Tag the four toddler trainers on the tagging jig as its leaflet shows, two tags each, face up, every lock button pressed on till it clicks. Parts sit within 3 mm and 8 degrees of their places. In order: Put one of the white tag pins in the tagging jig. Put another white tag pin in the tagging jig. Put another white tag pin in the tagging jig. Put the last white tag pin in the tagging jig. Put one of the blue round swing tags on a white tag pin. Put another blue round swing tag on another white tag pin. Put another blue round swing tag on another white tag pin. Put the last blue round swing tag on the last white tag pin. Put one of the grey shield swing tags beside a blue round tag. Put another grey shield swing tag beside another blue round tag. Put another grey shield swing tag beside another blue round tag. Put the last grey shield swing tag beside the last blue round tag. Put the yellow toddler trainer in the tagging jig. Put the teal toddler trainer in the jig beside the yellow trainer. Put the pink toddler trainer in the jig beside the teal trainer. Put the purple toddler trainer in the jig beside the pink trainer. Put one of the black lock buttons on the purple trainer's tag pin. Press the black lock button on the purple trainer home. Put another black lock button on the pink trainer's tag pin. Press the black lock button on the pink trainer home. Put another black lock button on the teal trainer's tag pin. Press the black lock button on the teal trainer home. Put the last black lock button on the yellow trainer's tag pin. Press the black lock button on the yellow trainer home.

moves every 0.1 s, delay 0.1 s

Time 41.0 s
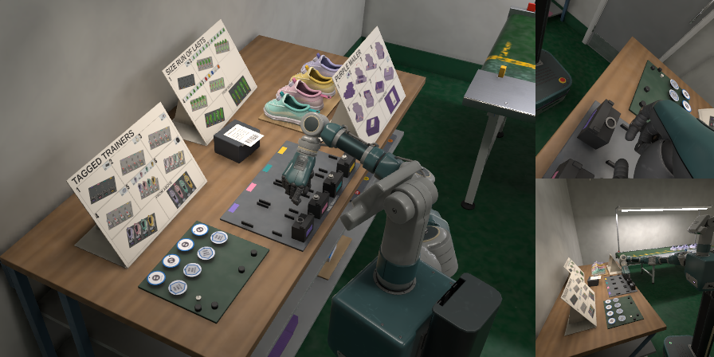C540 R523796587500600500453500412014t517527606i517567608m507544574r491540566l479539559e595759562

R463499459e486504500
R463499459
R462500459
R463500460
R463499460
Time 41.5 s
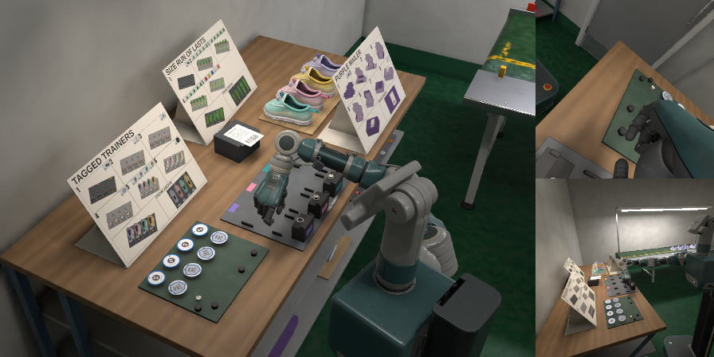C540 R504796566501600500453500412014t517527606i517567608m507544574r491540566l479539559e587762562

R463499460
R463499459500499501500
R463500459e470504494
R463500459e468502493
R463499460e467502491
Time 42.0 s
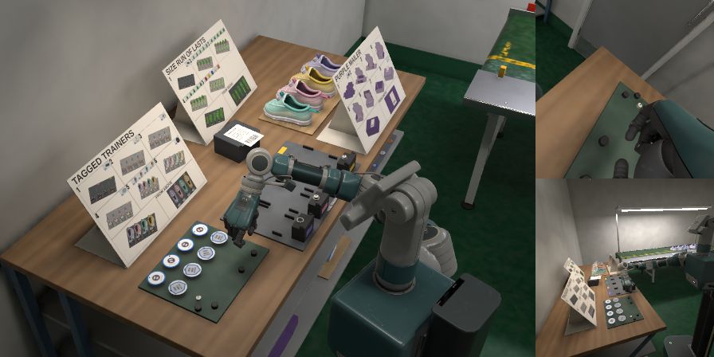C540 R484797545500600500454500411014t517527606i517567608m507544574r491540566l479539559e572766559

R463499460e465502489
R463499459e464501487
R463500459e464501485
R463502460e464501483
R467511464e469504482
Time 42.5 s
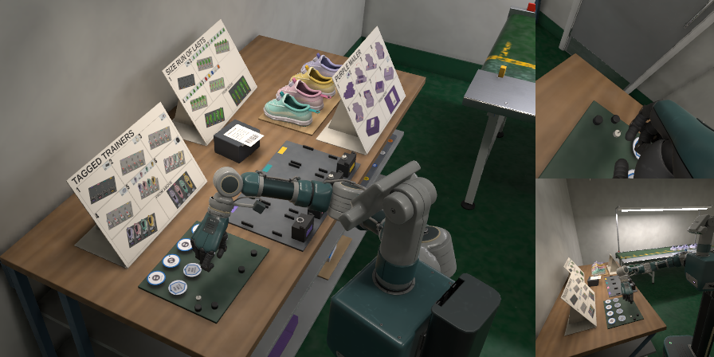C540 R465797524501600500454500411014t517527606i517567608m507544574r491540566l479539559e554766553

R474522471
R484531481
R492532491
R498525497
R500512498
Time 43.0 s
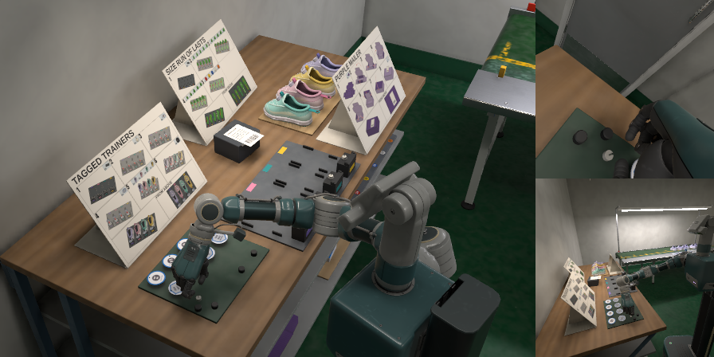C540 R455810514501600500454501411014t517527606i517567608m507544574r491540566l479539559e543771545

hold
hold
hold
R501508499
R501517500
R501520500
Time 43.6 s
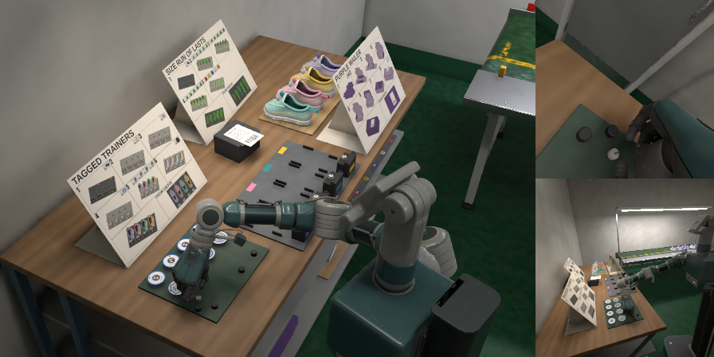C540 R455814514500600500454500411014t517527606i517567608m507544574r491540566l479539559e544773544

R501516499
R500508498
R500503498
R500500499
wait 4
R501500499
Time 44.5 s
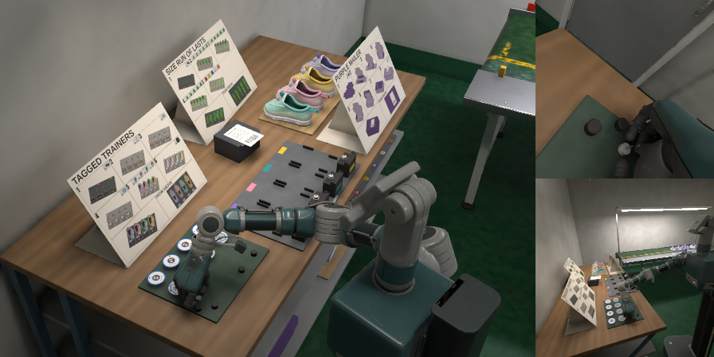C540 R455819514500600500454500411014t517527606i517567608m507544574r491540566l479539559e544776543

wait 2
R500500499
Ri499499501
Rt500505500i500495500
hold
Ri501495500
Ri501495500
Ri501495500
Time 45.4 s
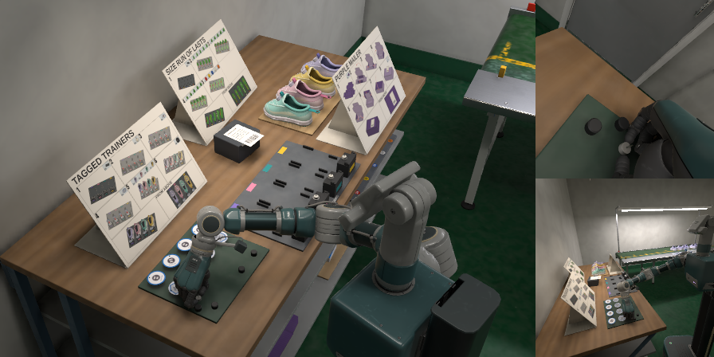C540 R455819514500600500454500411006t517532606i518562608m507544574r491540566l479539559e544776543

Rt500502500i500495500
Rt500503500i500495500
Rt501500499i500499499
Rt501502498i501498498m500500497r500500497l500500498
hold
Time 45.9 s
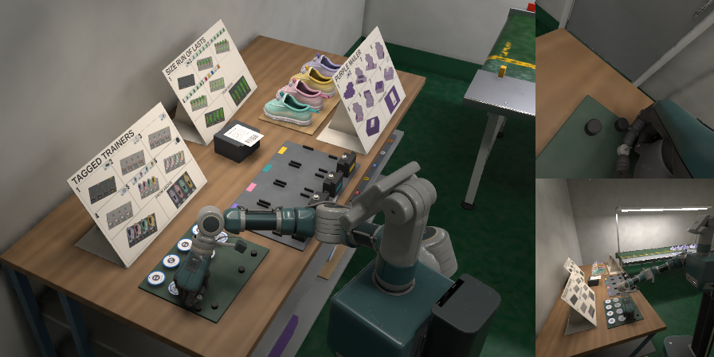C540 R455819514500600500454500411004t517532607i518558608m507544574r491540566l479539559e544776543

Rt500504499i500496499m500500497l501500497
Rt500503499i500496499m500500497r500500497
Rm500500497l501501498
Rm500500497r499500497l500500498
Rm500500497r499500497l500500498
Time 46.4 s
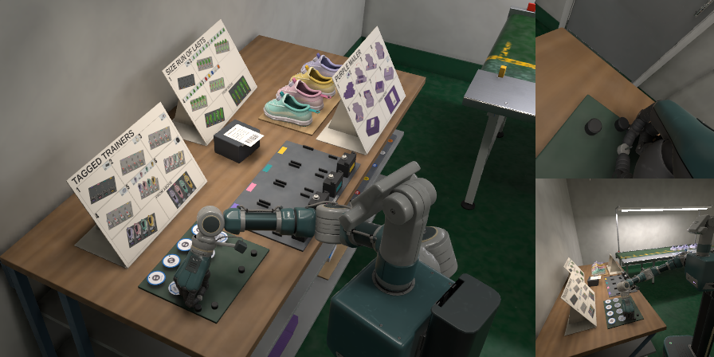C540 R455819514500600500454500411002t518533606i518558608m507544569r491540561l479540555e544776543

R500497499
R500492499m500500497r500501498l500501498
R500481499
R500468498
R503457501e499479510
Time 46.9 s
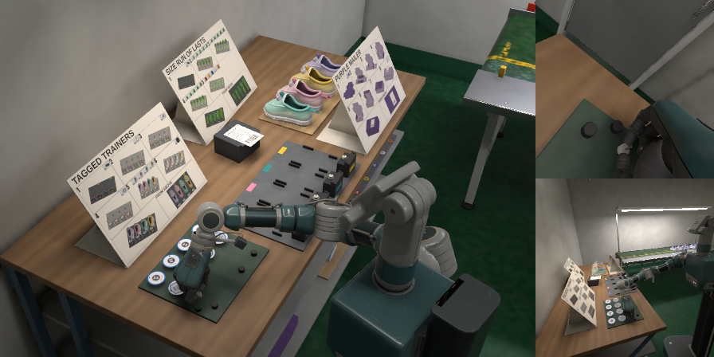C540 R455814514500600500454500411002t518534606i518558608m507544565r490541558l478540553e544774543

R508451506m500501500r500501499l500501499
R519457515
R531472526
R540487535
R544495538
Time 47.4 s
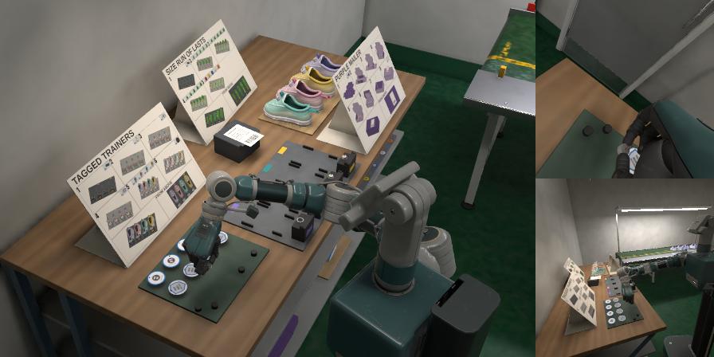C540 R465794523500600501454500411003t518534606i518558608m507545564r490542557l478541552e550766551

R544499538
R543500537e542499513
R543500537e541495512
R544500538
R544500538
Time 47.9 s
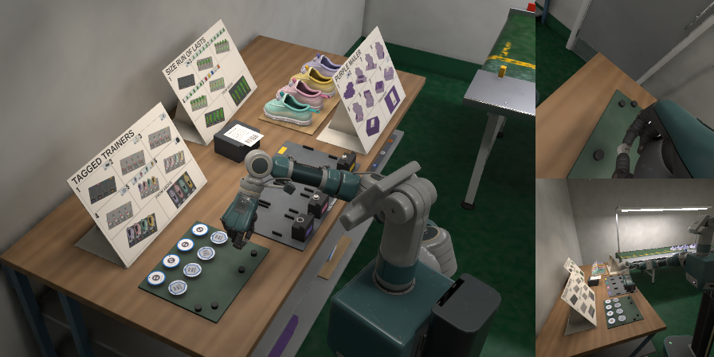C540 R488794544499600500454500411003t518534606i518558608m507545564r490542557l478541552e572765559

R544500538
R544500537
R544500538
R543501538
R542505537e527491500
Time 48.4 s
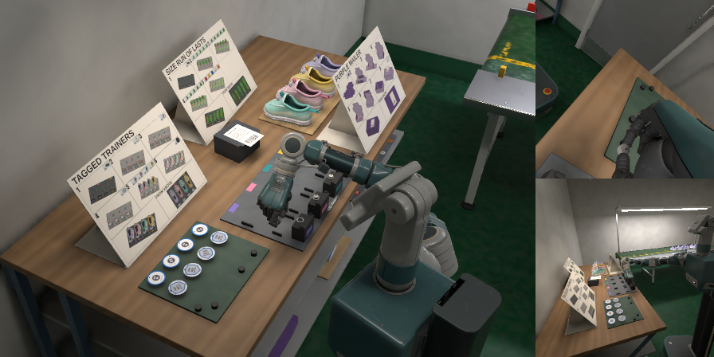C540 R511794565499600500454500411003t518534606i518558608m507545564r490542557l478541552e592763561

R535513530
R523522519501500499500
R511522508
R503511502
hold
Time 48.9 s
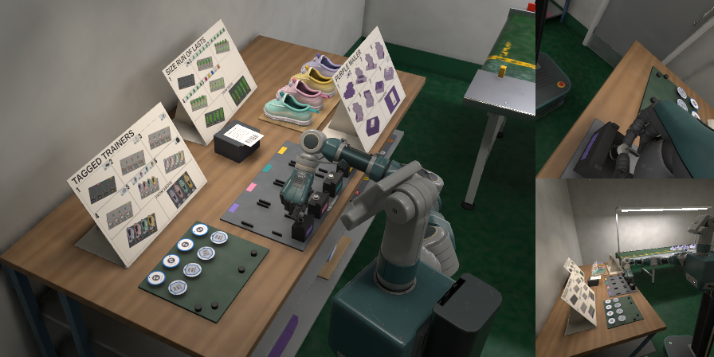C540 R524802577500600500454500411003t518534606i518558608m507545564r490542557l478541552e602762561

R500499498
hold
hold
Rt499502499i501495498
hold
R499499498
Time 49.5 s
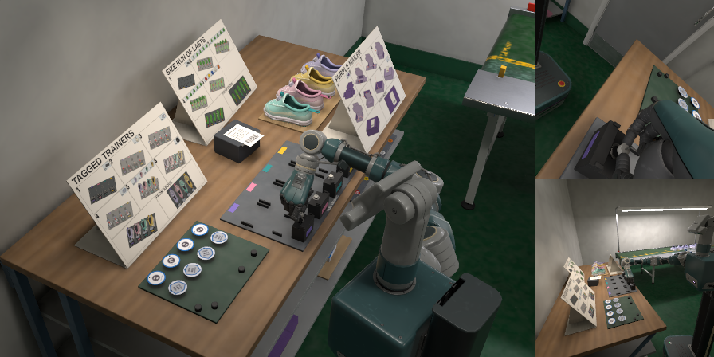C540 R524802577500600500454500411003t517534606i518558608m507545564r490542557l478541552e602762561

hold
hold
hold
R500504498
R499508498
R500510498
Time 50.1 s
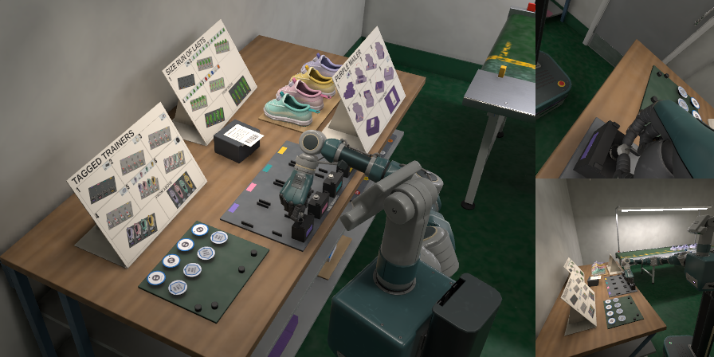C540 R523803577500600500454500411003t517534606i519558608m507545564r490542557l478541552e601762561

R500508499
R500504499
hold
hold
hold
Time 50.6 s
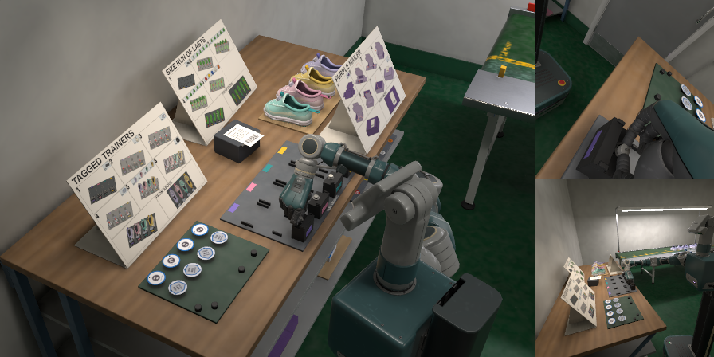C540 R523806576500600500454500411003t517533606i519557608m507545564r490542557l478541552e601764560

Rt500502499i500497498
Rt500501500i500499500
Rt500499500i500501500
hold
Rt500498500i500502500
Rt500497500i500503500
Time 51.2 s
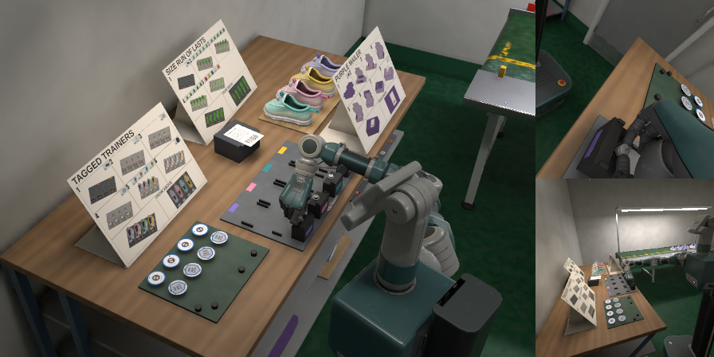C540 R523806577500600500454500411004t517533607i518558607m507545564r490542557l478541552e601764560

Rt500494501i499506500m500500501r500500501l500500501
Ri499507501m500499505r500499504l500500503
Rt501499500i499507501m500500506
Rm500500506l501498505
Ri500500501m500500505r500500502l501498503
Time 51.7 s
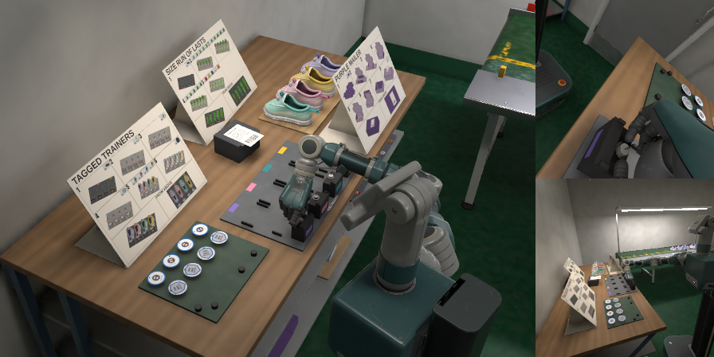C540 R523806577500600500454500411013t517527607i518566608m507544569r490541560l478541554e601764560

Ri500498500r500500502l500499502
Rr500500502l500500502
Rm499500501r500500502
Rr500500502
R500498498t500498500i500503500r500500502
R500488498500502500500t499492501i499508500l501499501
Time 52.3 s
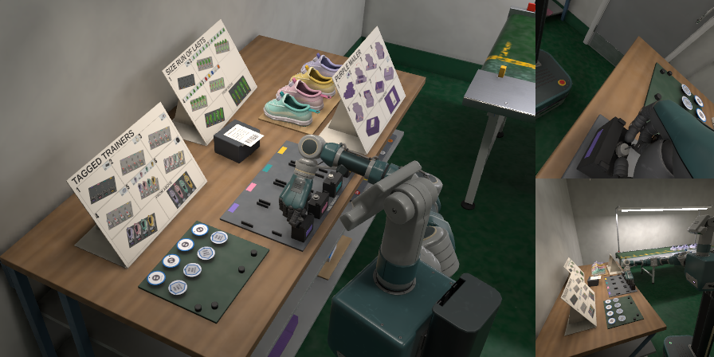C540 R523806577500600500454500411011t518528607i518565608m506544574r490541564l478540559e601764560

R499477498500504500500t498487501i498513500r500500501
R488470493500508500500t498486504i498513504
R473471486500512500500
R460481480500513500500
R453492477500512500500e475502502
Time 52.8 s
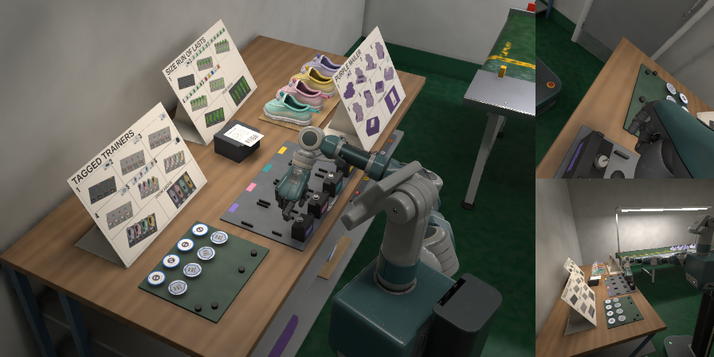C540 R518796574500600500444500417034t516514610i515580611m506544574r490541566l479539560e600761561

R450498475500512501500e471502502
R449499475500512501500
R450499474500512501500
R450500474500511501500
R450499475501511501500
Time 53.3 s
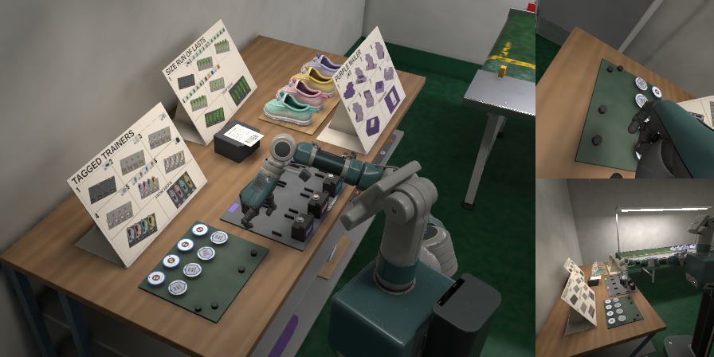C540 R492794562501600500427500431035t516512611i515581612m506544574r490541566l479539560e584763561

R449499475501512501500
R449499475500512501500
R450499475500512501500
R450499475500512501500e460496489
R450500475500512500500
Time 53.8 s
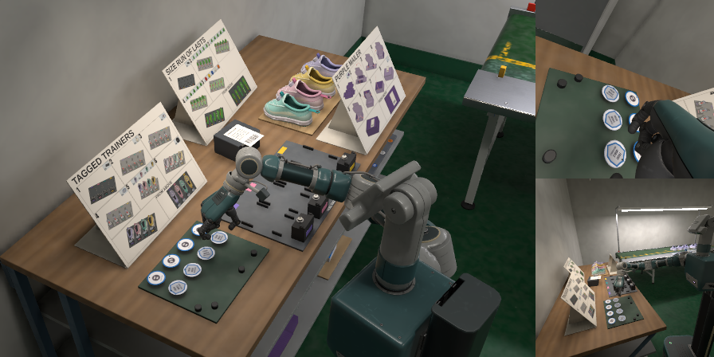C540 R466794549500600500415500448035t516512611i515581612m506544574r490541566l479539560e564764557

R450500476501512500500
R450500475501511501500
R450501475500512501500
R452505476500512501500
R460516480501510501500
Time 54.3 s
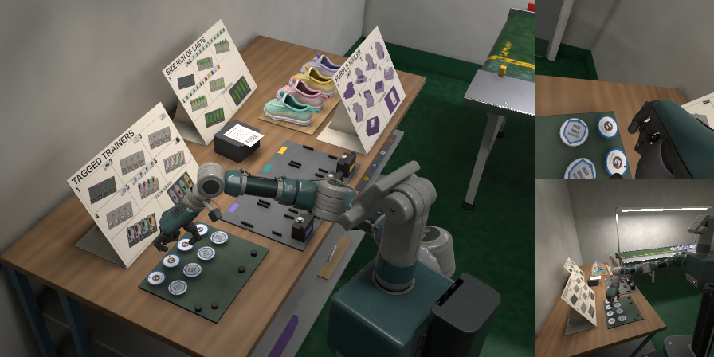C540 R439794536501600499405501467035t516512611i515581612m506544574r490541566l479539560e542761548

R471529485501507501500
R485535492
R495533497e495512491
R500521499e499506497
R501509499
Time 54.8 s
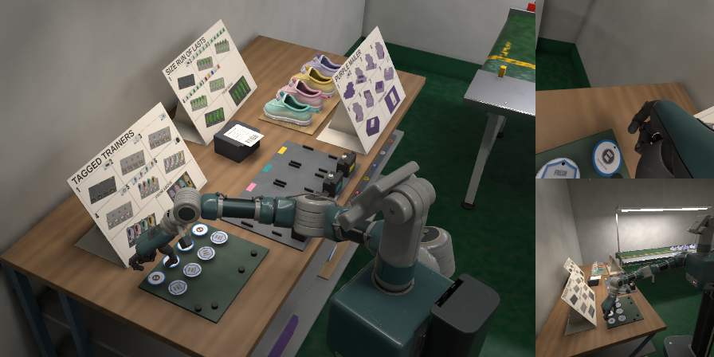C540 R426807530500600500403500478035t516512611i515581612m506544574r490541566l479539560e531764538

hold
hold
R501507499
R501514499500501500500
R501517499
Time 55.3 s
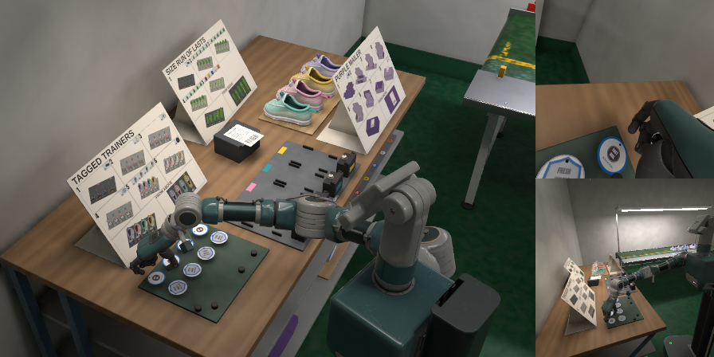C540 R426810530500600500403500478035t516512611i515581612m506544574r490541566l479539560e532766538

R500513498
R501508498
hold
hold
R500499499
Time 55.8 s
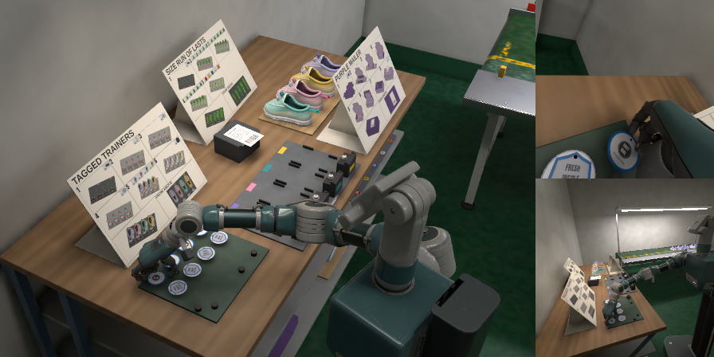C540 R426816530500600500402500479035t516512611i515581612m506544574r490541566l479539560e532768537

Rt500503496i500497496
Rt501505496i501495496
Ri501495497
Rt501505498i501496499
Rt500502499i500499499
Ri500499500m501500499l500501499
Rr500500499
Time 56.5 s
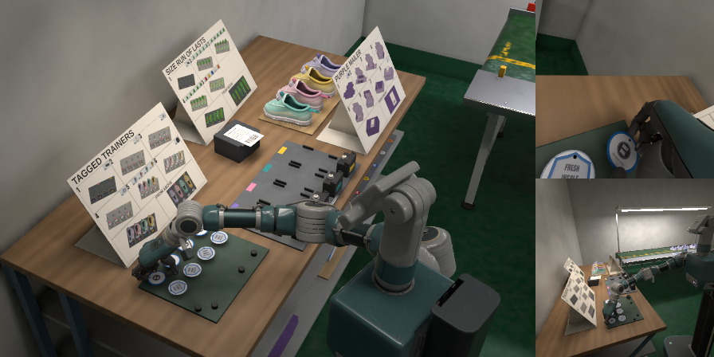C540 R426816530500600500402500479027t517518606i516576608m506544574r490541566l479539560e532768537

Rl500500498
R500499499m500499499l500500499
Rr500500499
hold
R501498499
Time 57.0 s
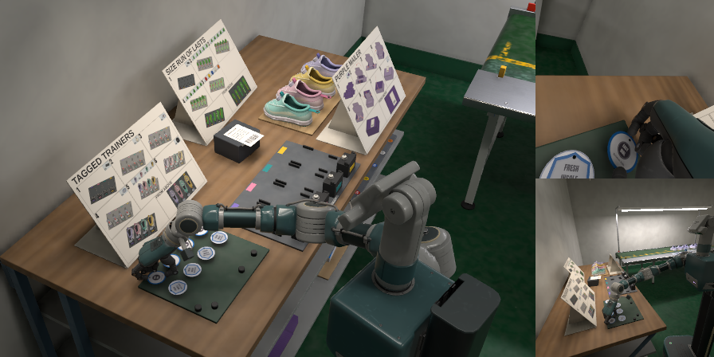C540 R426816530500600500402500479026t516518606i516576608m506543572r490541564l479539558e532768536

hold
R501494499
R500492498
R500493498
hold
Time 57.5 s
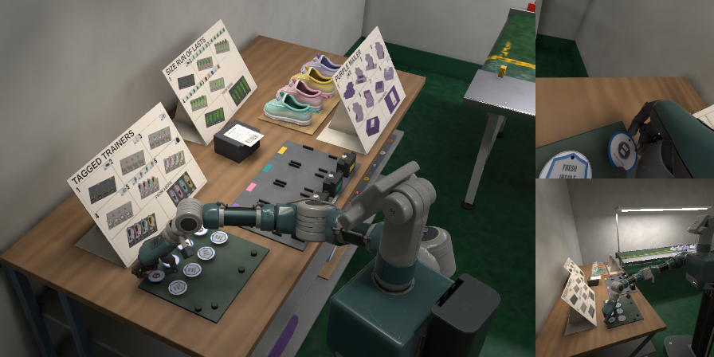C540 R426814530500600500402500479026t516518606i516576608m506543572r490541564l479539558e532767537

hold
hold
R503482500500502499500
R508466502500505500500
R520459507500507500500
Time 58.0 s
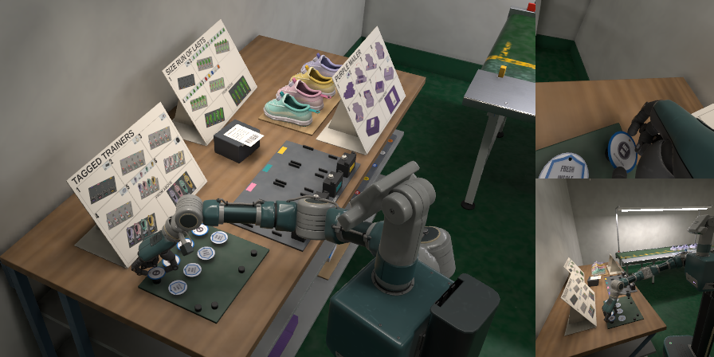C540 R427809530500600500402500480026t516518606i516576608m506543572r490541564l479539558e532766538

R534465513500507500500
R545476518500507500500
R550488520500507500500e546501528
R552497520500506499500e549502525
R552499520500506499500e550502521
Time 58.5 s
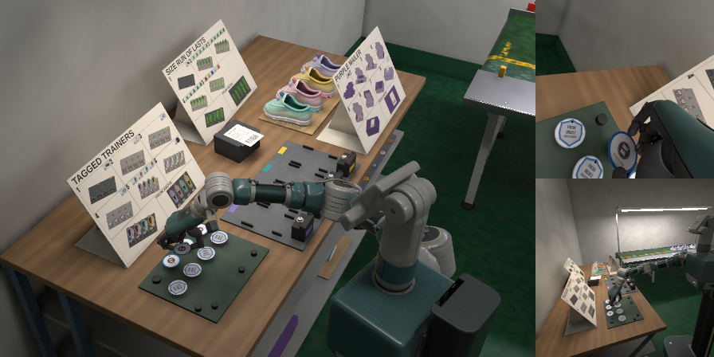C540 R447796539499600501400499493026t516518606i516576608m506543572r490541564l479539558e549764551

R552500520499506499500
R552500520499506500500
R552500520500506500500
R552501521500506499500
R552500521500506499500
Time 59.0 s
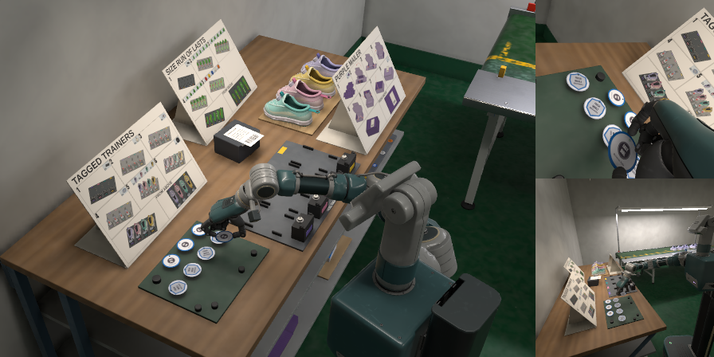C540 R474796550499600500400499505026t516518606i516576608m506543572r490541564l479539558e576765560

R552500520500506499500
R552499520500506499500
R552500520500505499500e554484496
R551500520500505500500
R551500521500506500500
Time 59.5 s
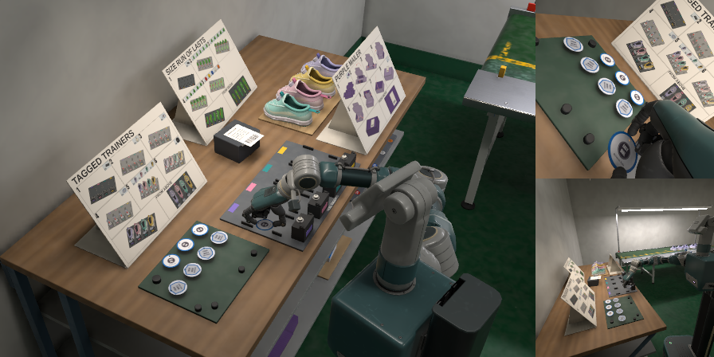C540 R502796562500600500401500515026t516518606i516576608m506543572r490541564l479539558e605760561

R551501521500505499500
R550502519500505499500
R541507516500505500500i500498499
R530509511500504500500
R515507505
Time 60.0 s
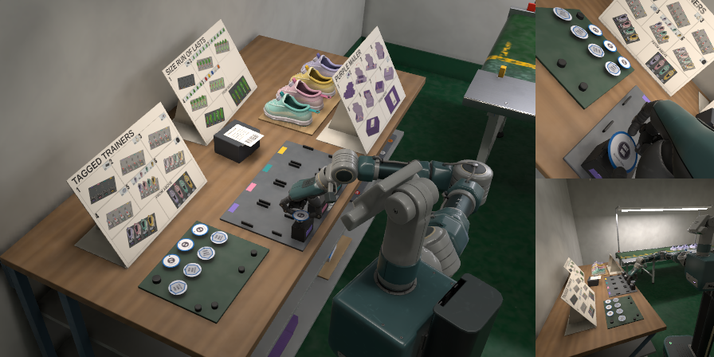C540 R526798573500600500403500525026t516518606i516575608m506543572r490541564l479539558e630749554

R505503501
hold
hold
R500501500
R500504502
R499506502
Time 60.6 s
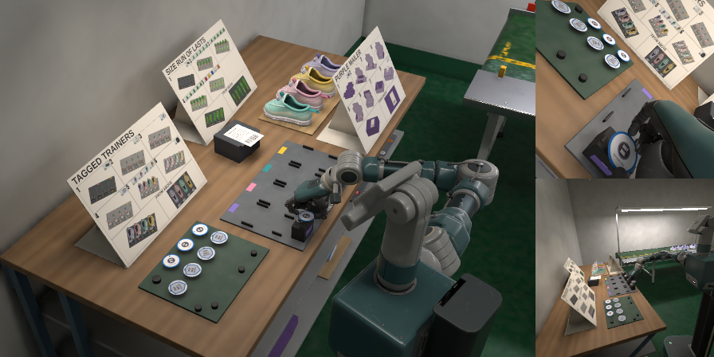C540 R529800574500600500403500525026t516518606i516575608m506543572r490541564l479539558e633748552

R499506500
R499504499
hold
hold
hold
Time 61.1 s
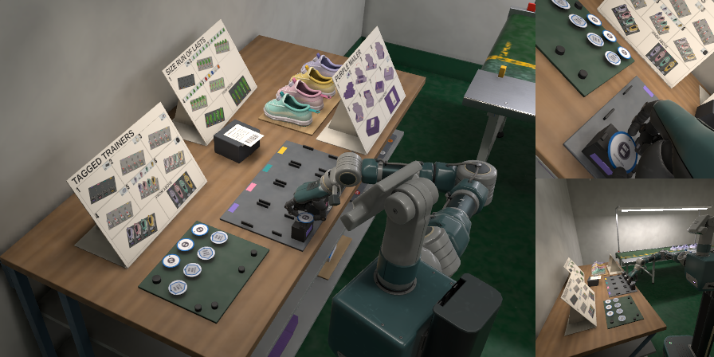C540 R528803575500600500403500525026t516518606i516575608m506543572r490541564l479539558e632749552

R500504498506501499500
R500508497510501499500
R500506497508500499500
hold
R500500499501500500500
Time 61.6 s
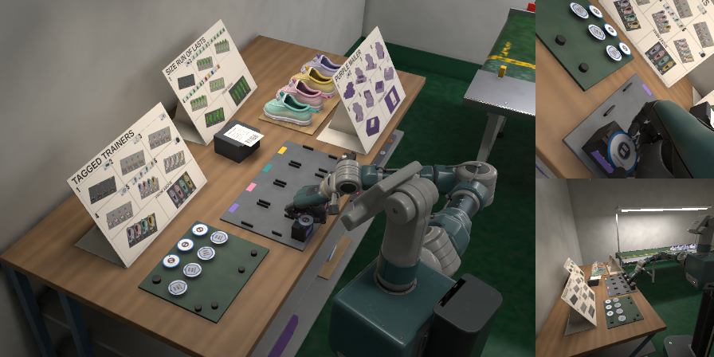C540 R528805575501600510403499526026t516518606i516575608m506543572r490541564l479539558e632749552

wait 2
Ri500499500
hold
Rt500499500i500501500
Ri500502500
Rt500497501i500503500
Rt499497502i499503501
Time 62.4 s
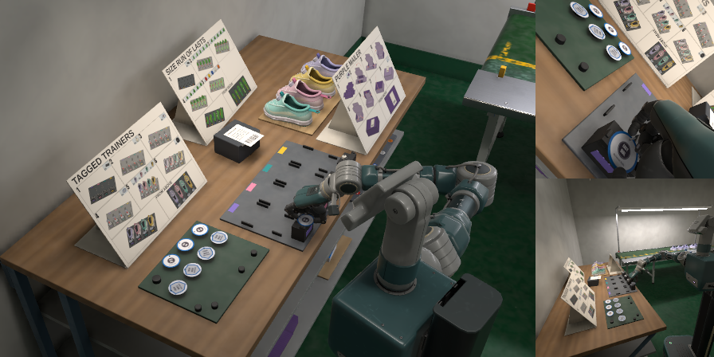C540 R529805575501599510403499526027t516518606i516576608m506543572r490541564l479539558e632749552

Rt499496504i499504504
Ri499503504m500500501r500500501l500500501
Rm500500502r500500502
Rt500499501
Rl500500501
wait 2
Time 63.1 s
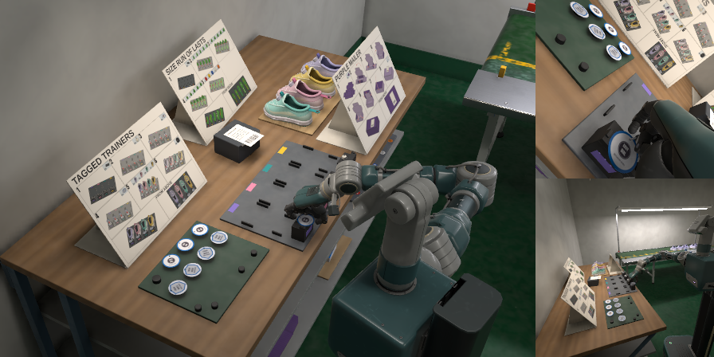C540 R528805575501599510403499526035t515513611i515581612m506543574r490541566l479539559e632749552

R500488498500502500500
R498479498500505500500
R487478495499510501500
R473485490499513501500
R459491486499513501500
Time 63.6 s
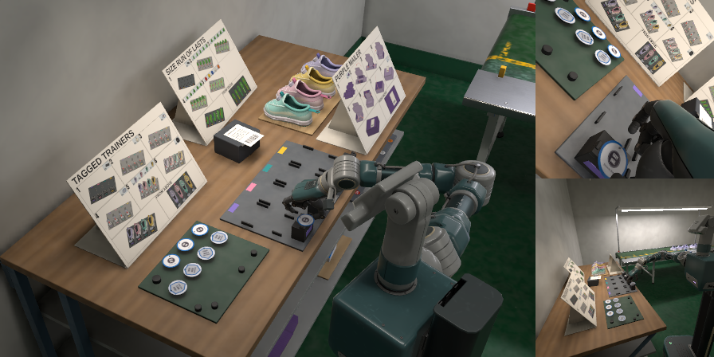C540 R525798574501600509407498536035t515512611i515581612m506543574r490541566l478539560e631749553

R451495484499512501500e449525517
R447498483499512501500e442524515
R447498483499512501500e438522511
R448499482499513501500e437520506
R448499482499513501500e436516501
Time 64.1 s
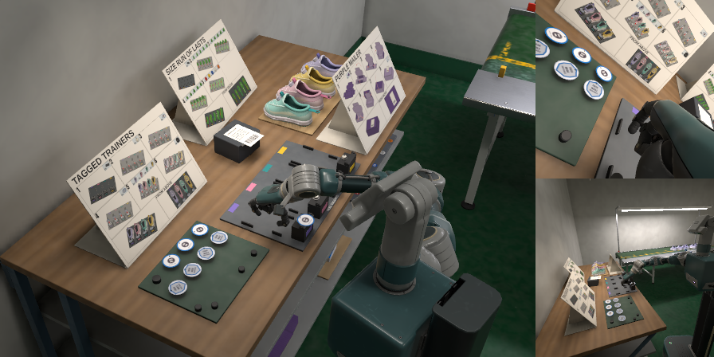C540 R499796566502600506417498556035t515512611i515581612m506543574r490541566l478539560e603762560

R447500482499514501500e436512497
R447500483499514501500
R448499483499513501500
R448499483499513501500
R448499483499514501500
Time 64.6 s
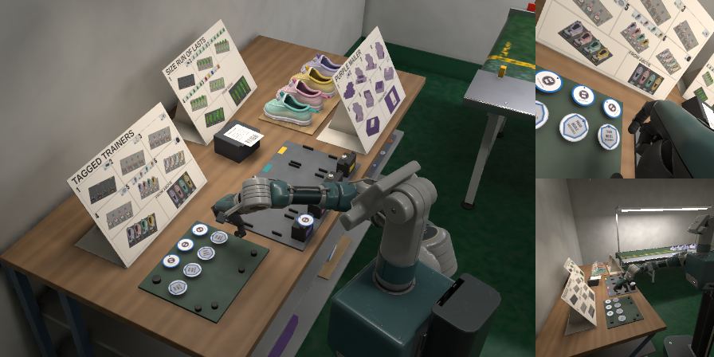C540 R471796557502600503433499574035t515512611i515581612m506543574r490541566l478539560e569768558

R447499483499514502500
R448502482500513501500e444493473
R449505483500513501500e447491469
R453512484499513501500e452494465
R460521486499512502500e460498465
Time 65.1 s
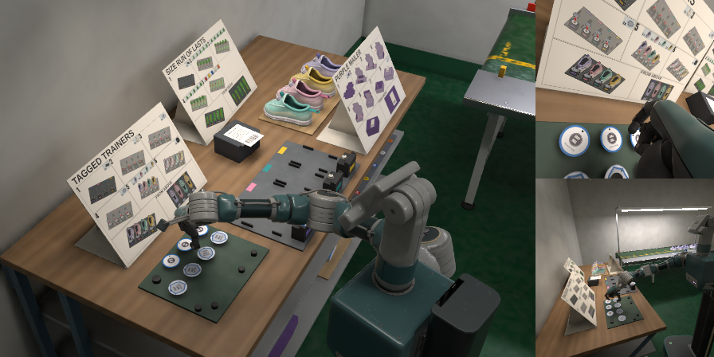C540 R444798548501600500454500589035t515512611i515581612m506543574r490541566l478539560e539766544

R474528491500507501500
R488528496
R497519499
R500506499500500501500
hold
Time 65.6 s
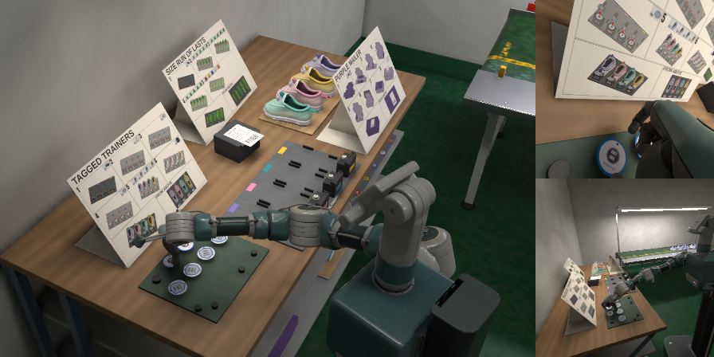C540 R434809545501600500462500592035t515512611i515581612m506543574r490541566l478539560e527767532

hold
R501508499
R501516499
R501518499
R501514499
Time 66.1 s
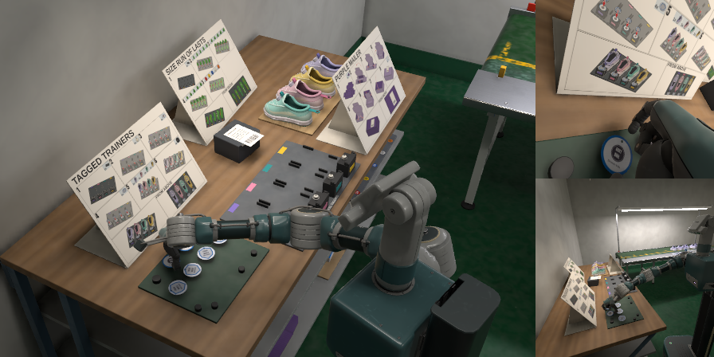C540 R434814545500600500462501592035t515512611i515581612m506543574r490541566l478539560e528769532

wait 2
R500499499
hold
Rt501503496i501497496
Rt501505496i501495496
R501500499
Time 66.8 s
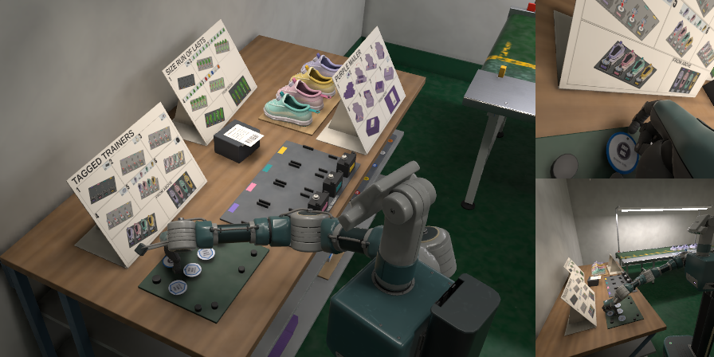C540 R435816545500600500462500592034t516513610i515580611m506543574r490541566l478539560e528771531

Rt500504498i500496499
Rt500502499i500499499
R500500498i500499499m500500499r500500499l500500499
hold
Rm500500498r500500498
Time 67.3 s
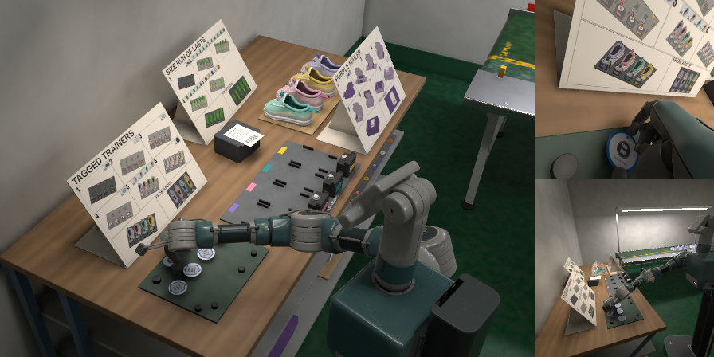C540 R435817545500600500462500592027t516518607i516576607m506543574r490541566l478539559e528771531

Rl501500499
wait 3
R500499499
hold
R501498499
R501498499
